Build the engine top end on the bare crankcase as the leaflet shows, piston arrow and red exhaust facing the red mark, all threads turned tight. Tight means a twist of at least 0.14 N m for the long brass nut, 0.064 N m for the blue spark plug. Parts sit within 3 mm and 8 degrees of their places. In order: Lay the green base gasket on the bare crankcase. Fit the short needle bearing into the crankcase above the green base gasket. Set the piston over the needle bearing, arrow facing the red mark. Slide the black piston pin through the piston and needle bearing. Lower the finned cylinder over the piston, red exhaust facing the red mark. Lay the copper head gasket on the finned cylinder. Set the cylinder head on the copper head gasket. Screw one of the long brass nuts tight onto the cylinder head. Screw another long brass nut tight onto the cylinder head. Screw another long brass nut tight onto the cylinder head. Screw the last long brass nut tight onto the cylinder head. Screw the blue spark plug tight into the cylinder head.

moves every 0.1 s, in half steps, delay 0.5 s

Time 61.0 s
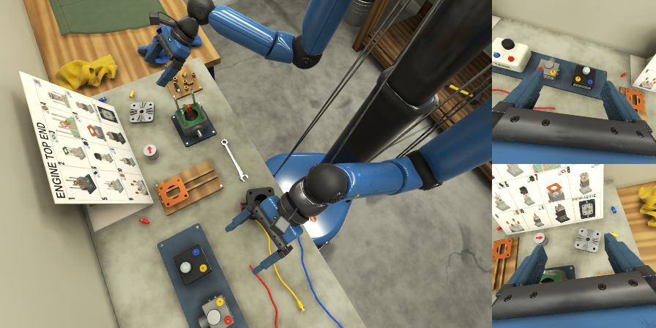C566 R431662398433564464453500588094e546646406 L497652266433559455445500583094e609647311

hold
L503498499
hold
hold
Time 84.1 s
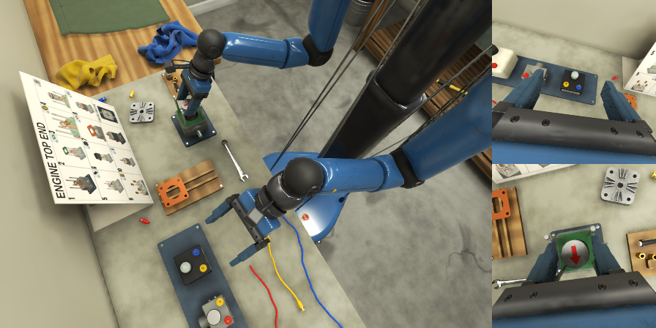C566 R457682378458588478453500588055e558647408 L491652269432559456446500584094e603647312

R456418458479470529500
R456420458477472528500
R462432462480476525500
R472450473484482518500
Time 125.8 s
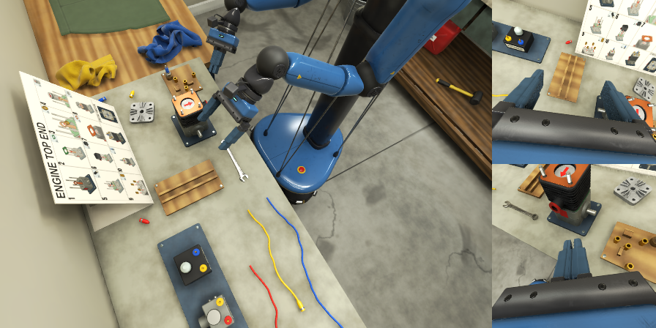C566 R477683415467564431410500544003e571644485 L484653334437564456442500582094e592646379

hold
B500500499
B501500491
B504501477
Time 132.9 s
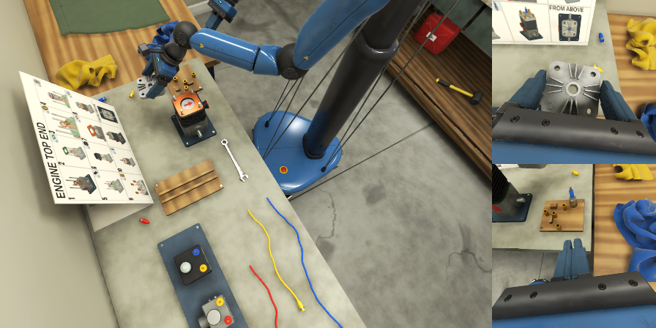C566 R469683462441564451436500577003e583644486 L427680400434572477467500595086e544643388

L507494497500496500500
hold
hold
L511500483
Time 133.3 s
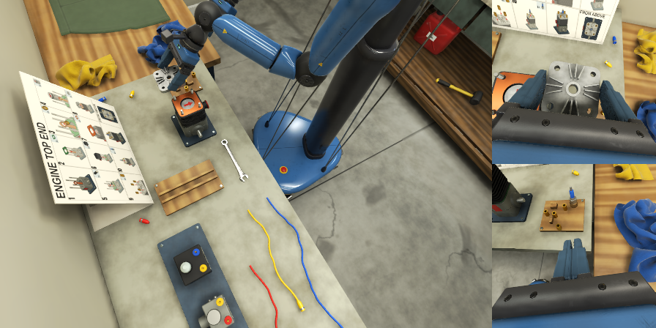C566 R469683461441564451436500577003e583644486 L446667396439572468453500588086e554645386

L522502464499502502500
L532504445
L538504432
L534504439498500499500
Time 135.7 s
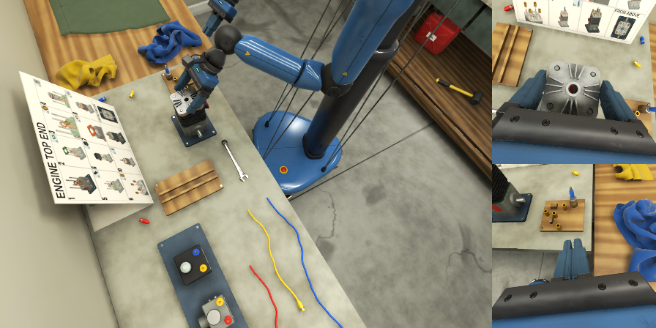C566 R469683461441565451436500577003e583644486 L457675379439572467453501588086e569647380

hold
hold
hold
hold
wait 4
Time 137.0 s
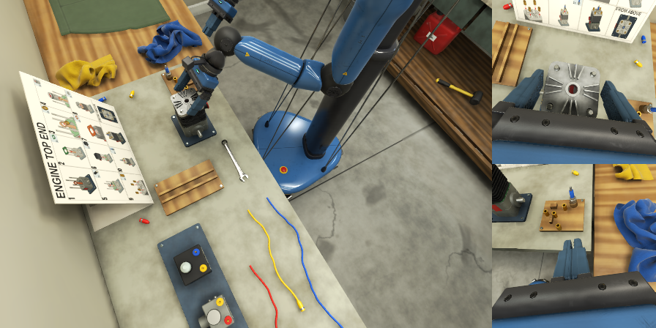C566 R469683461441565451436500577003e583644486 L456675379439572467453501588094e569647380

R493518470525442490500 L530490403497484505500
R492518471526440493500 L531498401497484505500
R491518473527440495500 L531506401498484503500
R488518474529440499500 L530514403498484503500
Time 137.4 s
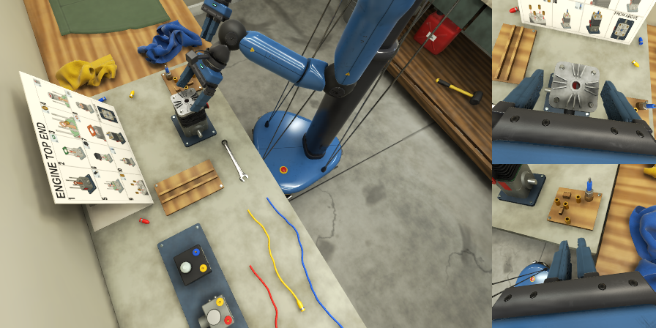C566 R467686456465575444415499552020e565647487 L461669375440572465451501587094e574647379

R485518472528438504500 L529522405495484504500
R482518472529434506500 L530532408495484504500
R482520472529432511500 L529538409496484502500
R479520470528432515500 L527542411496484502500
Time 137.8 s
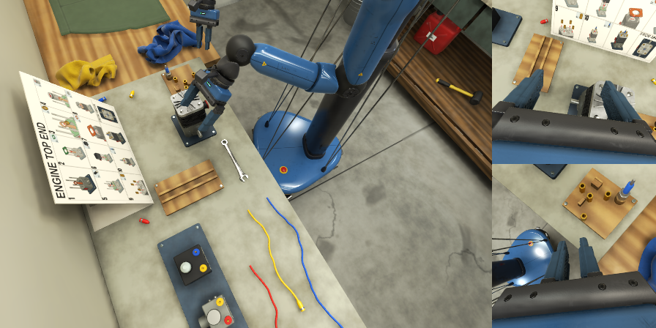C566 R465691448498588453400500504020e545645485 L469668351443569457440500580094e580646380

R476518471526432519500 L527542415495484504500
R474516470522432521500 L522536431496488502500
R475516472518438521500 L516526451499492502500
R485510483510462514500 L509514475499494502500
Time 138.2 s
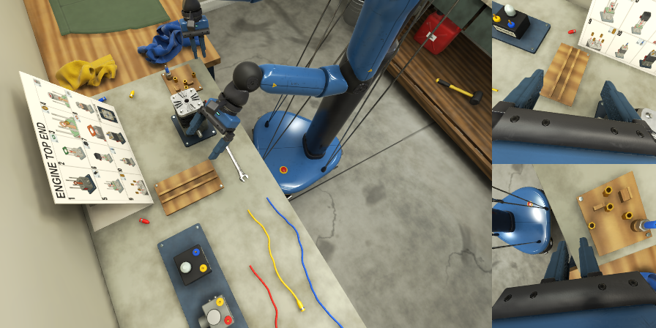C566 R462695443511596474408500461020e531641478 L475673333446567449432500573094e583646384

R496502495503488507500 L503504492
hold
hold
hold
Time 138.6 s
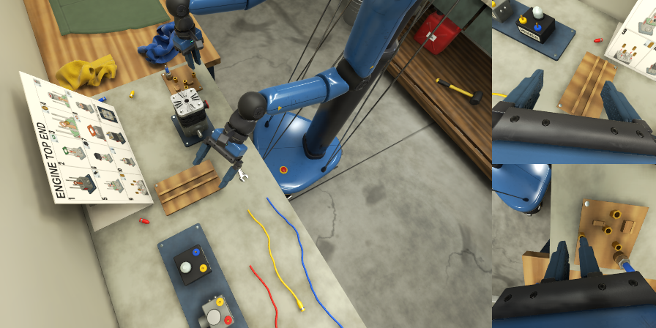C566 R457699436505600497440500420020e526638471 L480682316450565443425500566094e581646385

hold
R500512500
R500524500
R502526501
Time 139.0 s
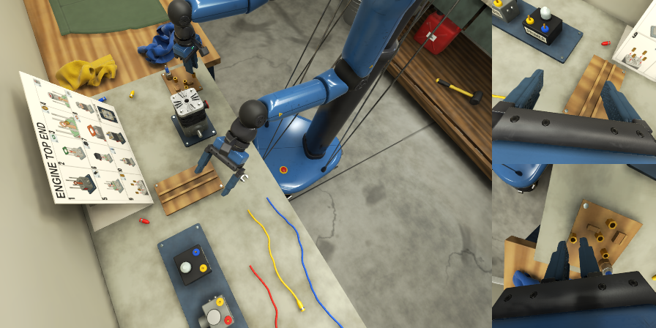C566 R455700435500600500449500414020e527638470 L481683314451564442424500565094e580646385

R502524501
R502522501
R500516500
R500508500
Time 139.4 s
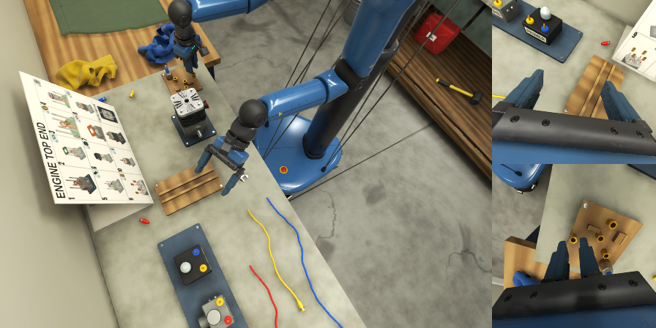C566 R455703435500600500449500414020e527638470 L481683314451564442424500565094e580646385

hold
hold
R500500500
R500500500500500500486
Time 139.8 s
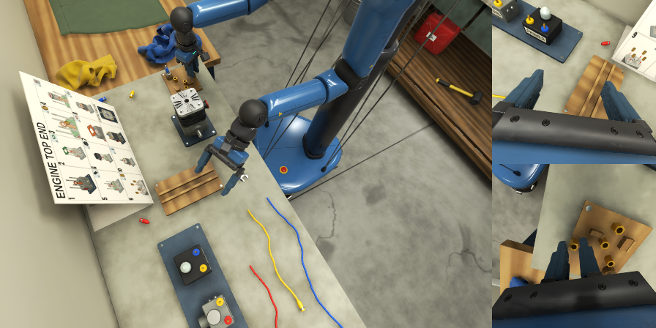C566 R456708435500600500449500414020e527638470 L480683314451564442424500565094e580646385

hold
hold
hold
hold
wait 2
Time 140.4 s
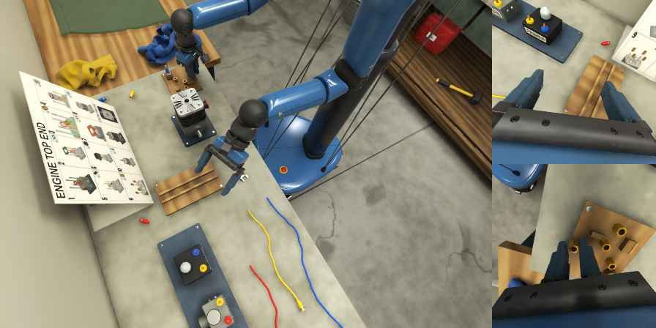C566 R456708435500600500449500414020e526638470 L481683314451564442424500565094e580646385

hold
R500482493500484500500
R499464483500464500500
R498458473500438500500
R495460466500414500500
R496462462500404500500
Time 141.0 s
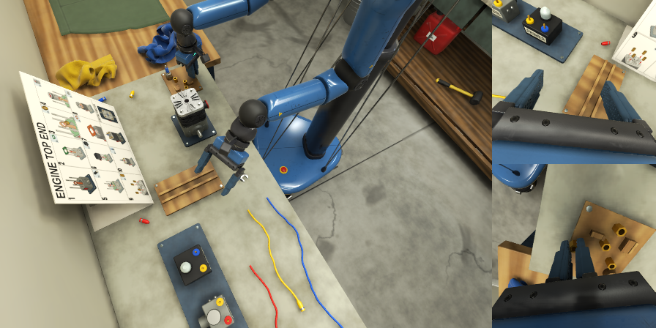C566 R456708435500600500449500414012e526638470 L480683314451564442424500565094e580646385

R496462462500404500500
R496462462500404500500
R494462461500402500500
R495462464500402500500
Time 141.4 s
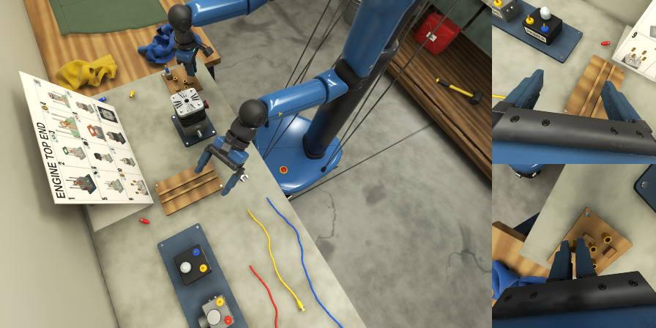C566 R455700430500600500492500400012e525637468 L481683314451564442424500565094e580646385

R495462464500404500500
R497462463500404500500
R496462462500402500500
R496462462500402500500
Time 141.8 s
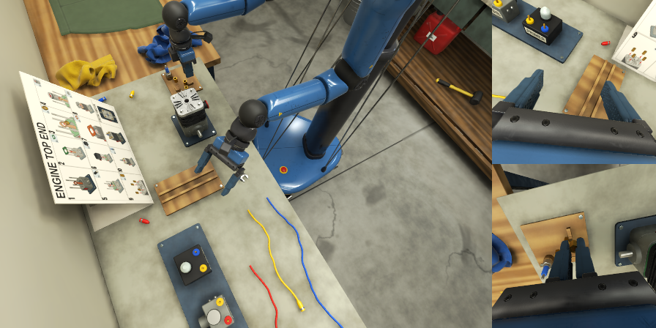C566 R454692421500600500562500421012e522634463 L480683314451564442424500565094e580646385

R496464462500404500500
R496464462500402500500
R494464461500402500500
R495466459500404500500
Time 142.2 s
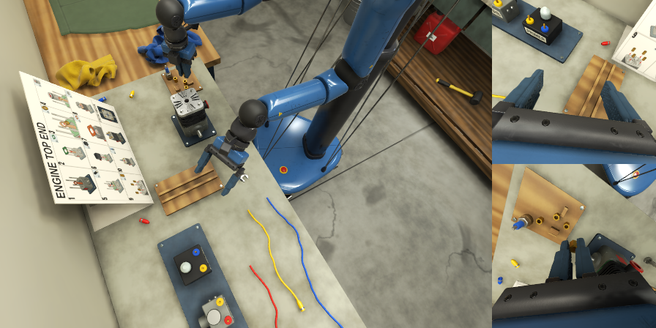C566 R453682412500600500600500493012e519630458 L481683314451564442424500565094e580646385

R496468457500404500500
R494470456498402499500
R494474454498402499500
R493484451499404502500
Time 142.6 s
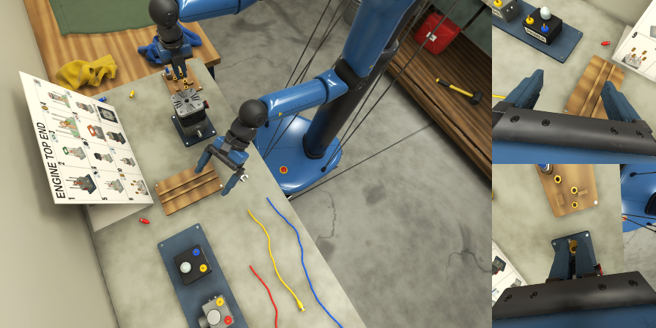C566 R452674403500600500578500563012e515626452 L480683314451564442424500565094e580646385

R494494449499404502500
R495504452500408500500
R493506458500420500500
R497504475497452501500
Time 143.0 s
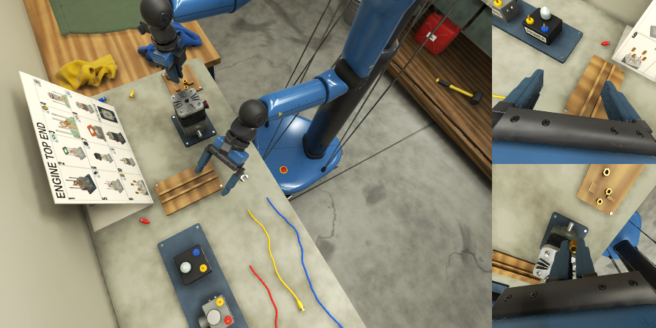C566 R451669394500600500524500597012e511619445 L481683314451564442424500565094e580646385

R501500491497484501500
hold
R501500503500500500500
hold
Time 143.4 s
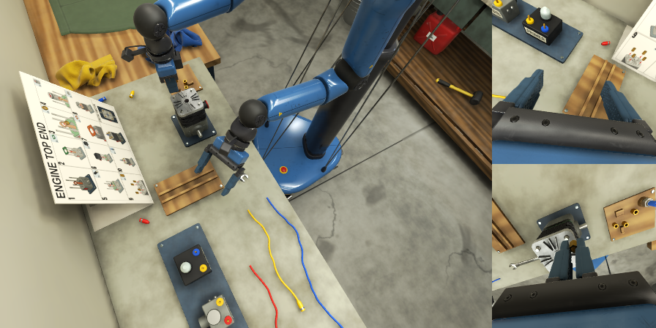C566 R449669384500600501457499590012e508610438 L481683314451564442424500565094e580646385

hold
R500506500
R499512502
R499512502
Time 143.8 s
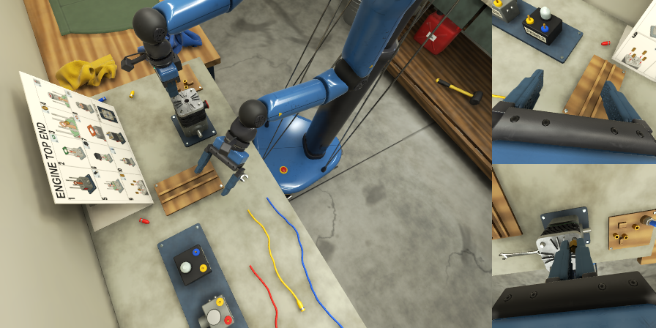C566 R449669383500600500450500587012e508610437 L481683314451564442424500565094e580646385

R500508500500506500500
R500504500502546501500
R500502500500588500500
R500502500500606500500
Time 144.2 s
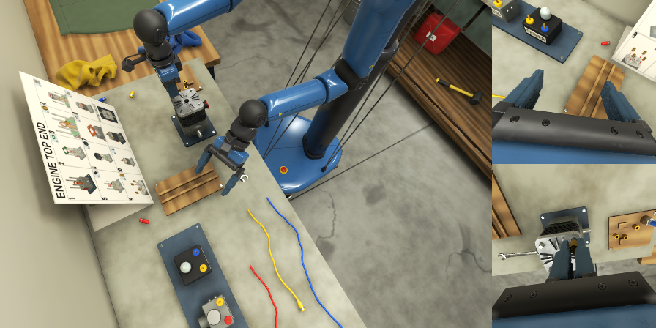C566 R449671383500600500451500587012e508610437 L480683314451564442424500565094e580646385

R500500500500610500500
R500500500500610500500
R500500500501610498500
R500502500501610498500
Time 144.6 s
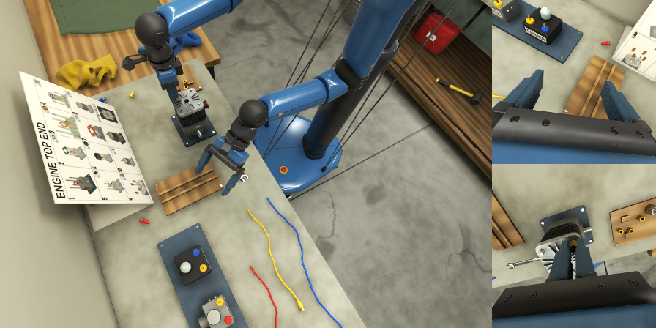C566 R449672383500600500483500598012e507609437 L481683314451564442424500565094e580646385

R498502499500610500500
R497502501500608500500
R497502501501608498500
R497502501501610498500
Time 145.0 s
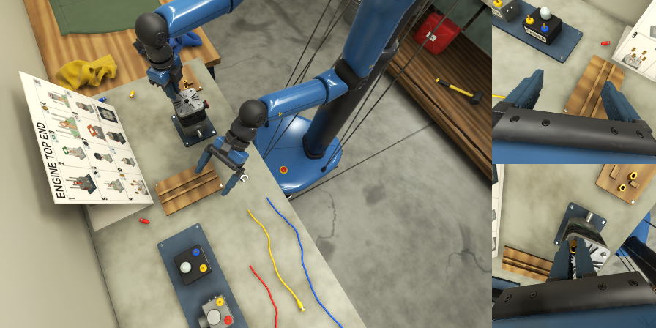C566 R449672382500600500570500572012e507609437 L481683314451564442424500565094e580646385

R497502501500610500500
R497502501500610500500
R497502501500610500500
R497500501500610500500
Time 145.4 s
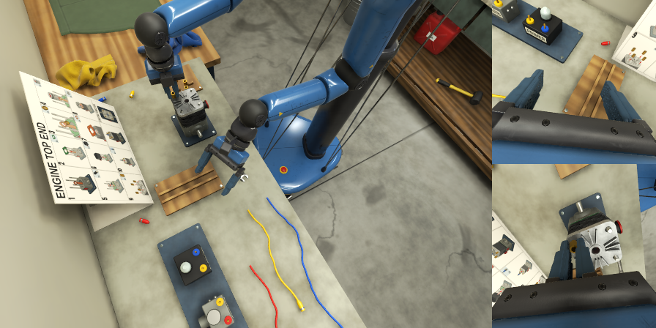C566 R449672382500600500600500507012e507609437 L481683314451564442424500565094e580646385

R497500501500610500500
R497500501500610500500
R497500501501610498500
R497500501501610498500
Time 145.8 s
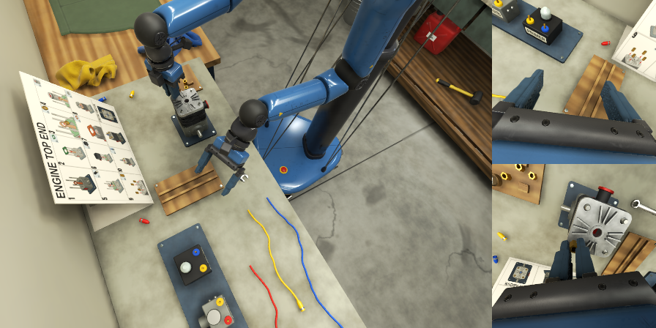C566 R449672382500600500564500423012e507609437 L481683314451564442424500565094e580646385

R497500501500610500500
R497500501500610500500 L500500500
R497500501502610501500
R499502502502610501500
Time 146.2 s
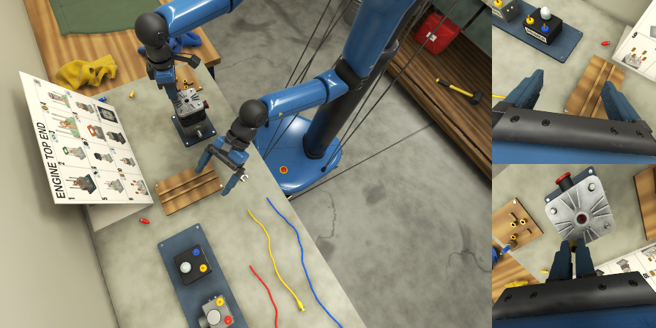C566 R449672382500600500485500401012e507609437 L481683314451564442424500565094e580646385

R499502502500610500500
R499502502500610500500
R499502502500610500500
R499502502500610500500
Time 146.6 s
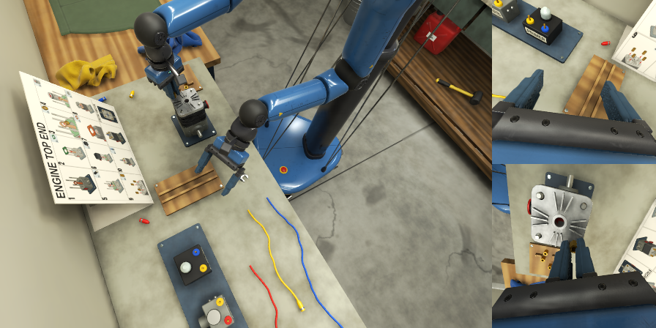C566 R449672383500600500423500436012e507609437 L481683314451564442424500565094e581646385

R499502502500602500500
R499502502501562498500
R499500502501522498500
R499500502500504500500
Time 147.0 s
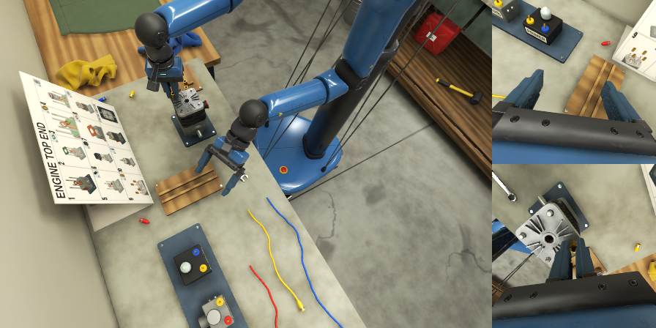C566 R449672383500600499401500515012e508610437 L481683314451564442424500565094e581646385

hold
hold
R499500502500498500510
R499500502500498500507
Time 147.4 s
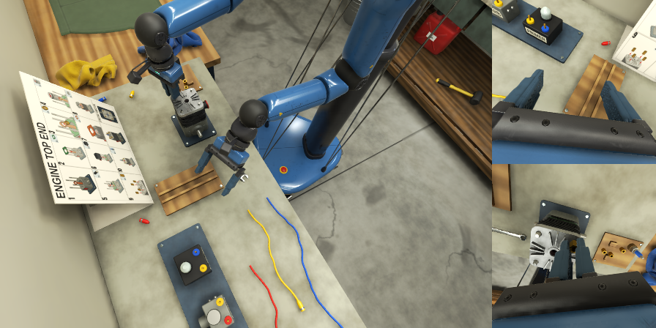C566 R449672383500600500420500560012e507609437 L481683314451564442424500565094e581646385

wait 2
R500500500500492500500
R500498500500452500500
R501496498500408500500
R501498498500390500500
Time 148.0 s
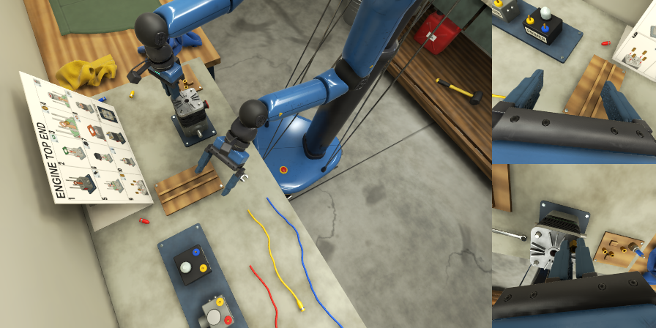C566 R449672383500600500420500560019e507609437 L481683314451564442424500565094e581646385

R500500500499386502500
R500500500499386502500
R500500500500386500500
R500498500500386500500
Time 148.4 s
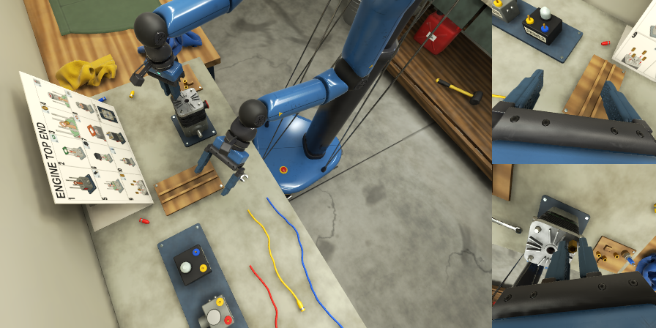C566 R449672383500600500401500517019e507609437 L481683314451564442424500565094e581646385

R500498500500386500500
R502500501500386500500
R500500500500386500500
R500500500500386500500
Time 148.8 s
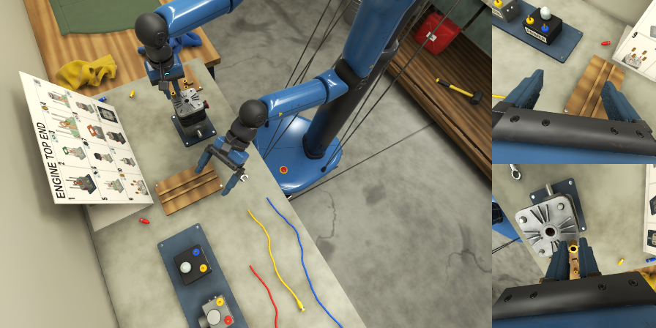C566 R449672383500600500424500435019e507609437 L481683314451564442424500565094e581646385

R500498500500386500500
R502500501500386500500
R500500500500386500500
R500500500500386500500
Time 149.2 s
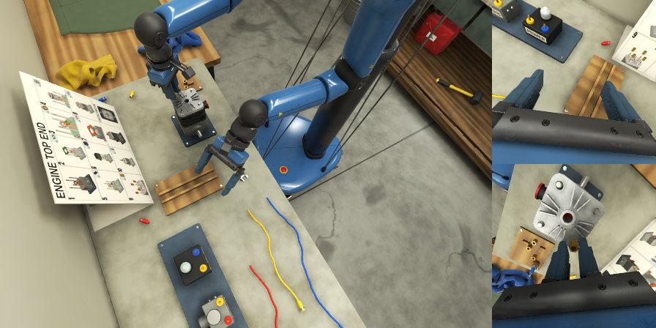C566 R449672383500600500490500401019e507609437 L481683314451564442424500565094e581646385

R500498500500386500500
R502500501500386500500
R502500501500386500500
R500500500500386500500
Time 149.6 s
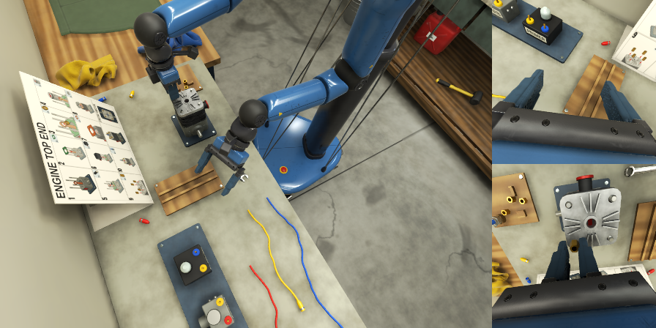C566 R449672383500600500570500428019e507609437 L481683314451564442424500565094e581646385

R500498500500386500500
R500498500500386500500
R500500500500386500500
R500500500498386499500
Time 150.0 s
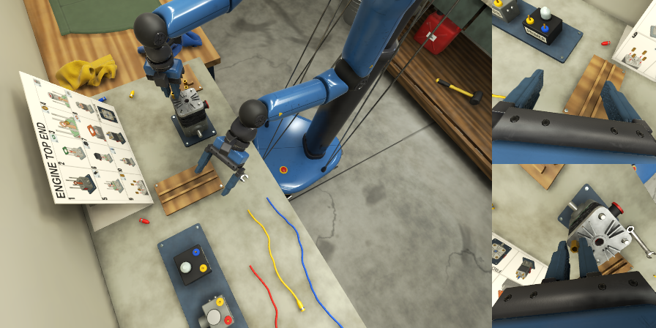C566 R449672383500600500600500507019e507609437 L481683314451564442424500565094e581646385

R500500500498394499500
R500500500499434502500
hold
R502498501500496500500
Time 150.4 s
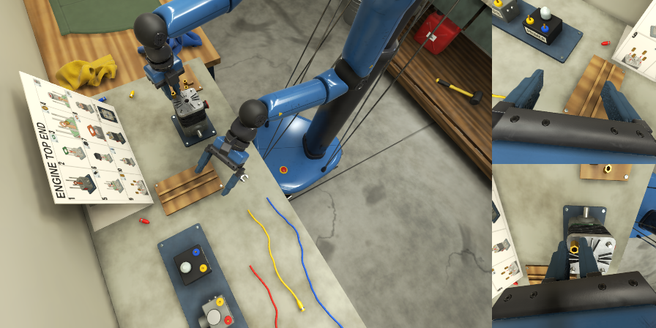C566 R449672383500600501559499581019e507608437 L481683314451564442424500565094e581646385

hold
hold
R500500500500502500488
hold
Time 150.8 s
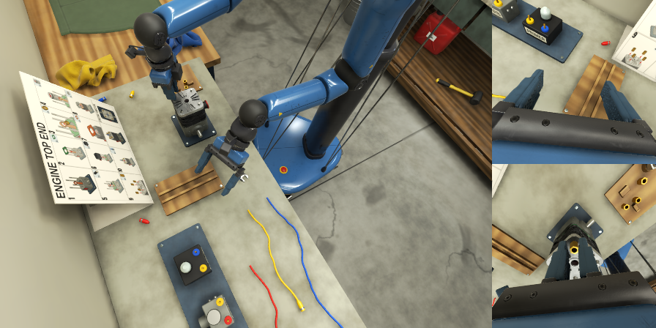C566 R449672383500600500512500599019e507609437 L481683314451564442424500565094e581646385

hold
hold
hold
hold
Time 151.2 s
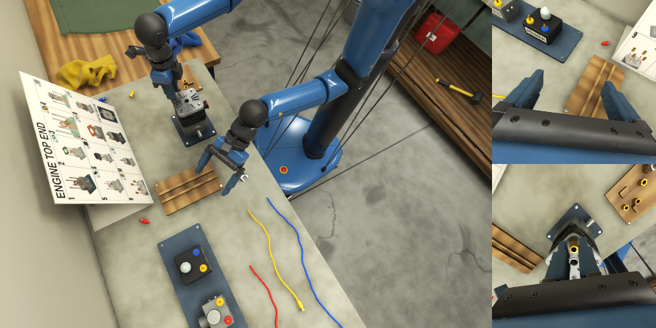C566 R449672383500600500512500599019e507609437 L481683314451564442424500565094e581646385

R500500500500508500495
R500500500500548500500
R500500500500590500500
R500500500500610500500
R500500500500614500500
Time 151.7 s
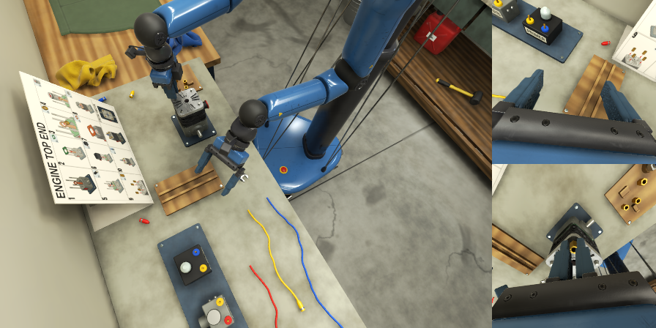C566 R449672383500600500512500599012e507609437 L481683314451564442424500565094e581646385

R500500500500614500500
R500500500500614500500
R500500500500614500500
R498500499500614500500
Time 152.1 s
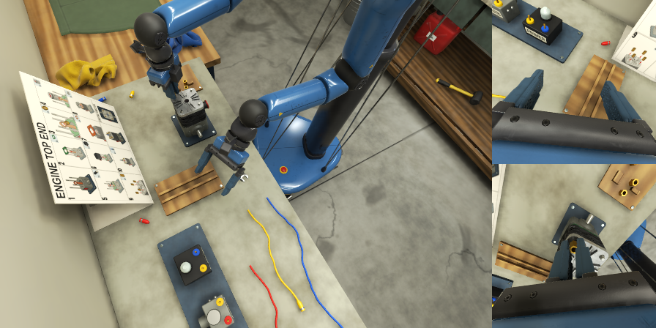C566 R449672383500600500555500583012e507609437 L481683314451564442424500565094e581646385

R498500499500614500500
R498500499500614500500
R498500499500614500500
R498500499500614500500
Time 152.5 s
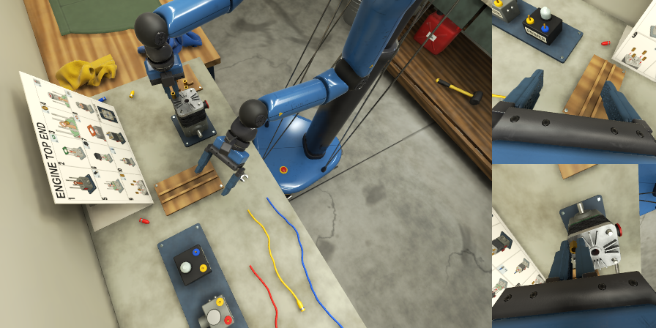C566 R449672383500600500599500511012e508609437 L481683314451564442424500565094e581646385

R496500500500614500500
R496500500500614500500
R496500500500614500500
R497500501500614500500
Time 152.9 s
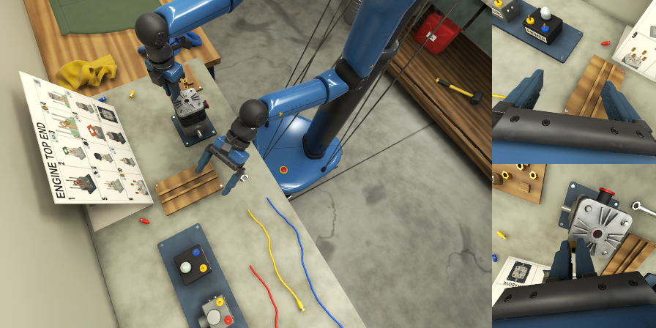C566 R449672383500600500565500424012e508609437 L481683314451564442424500565094e581646385

R497500501500614500500
R496500502500614500500
R496500502500616500500
R496500502500616500500
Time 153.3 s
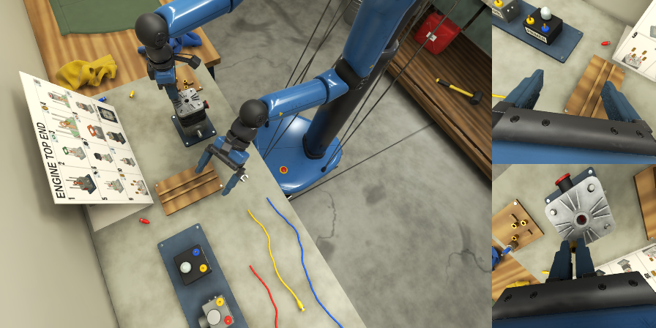C566 R449672382500600500494500400012e507609437 L481683314451564442424500565094e581646385

R496500502500614500500
R498500503500614500500
R498500503501614498500
R498500503501606498500
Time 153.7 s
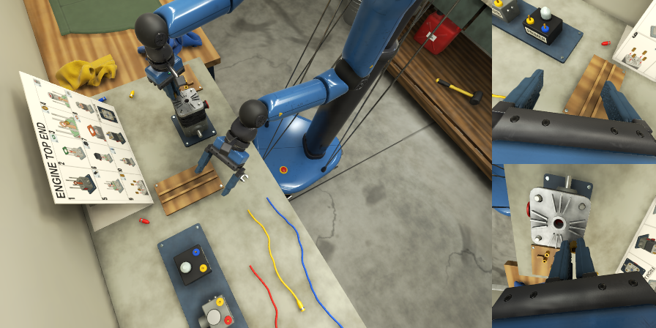C566 R449672382500600500414500450012e507609437 L481683314451564442424500565094e581646385

R498500503502566501500
R499500502502522501500
hold
R499500502500500500500
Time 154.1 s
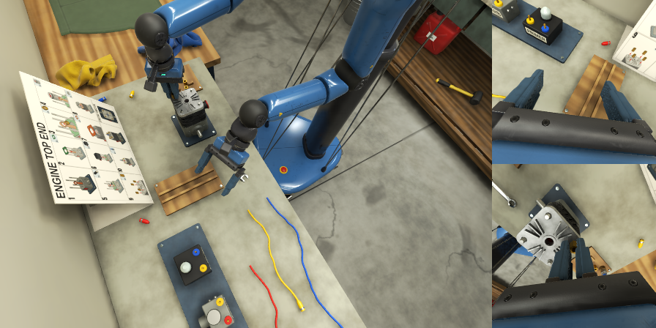C566 R449672382500600499406500534012e507609437 L481683314451564442424500565094e581646385

hold
R501500503500500500510
R501500503500500500507
hold
